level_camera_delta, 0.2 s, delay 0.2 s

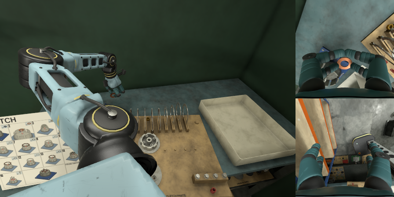R 397 379 -460, 0 100 0, -100 0 -7, 112, tips 19 -66 131, 19 66 131, -19 66 131, -19 -66 131. L -179 511 608, 5 100 6, 72 1 -70, 0, tips 18 7 108, 19 -7 108, -19 -21 109, -19 21 109. Base. Head 67 42. Camera 651, 0 66 75, 100 0 0

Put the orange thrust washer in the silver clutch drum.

R500500500t500500500i500500500m500500500r500500500 L420500482500488499500t500499499i500502499m500503499r500497499 B500500500
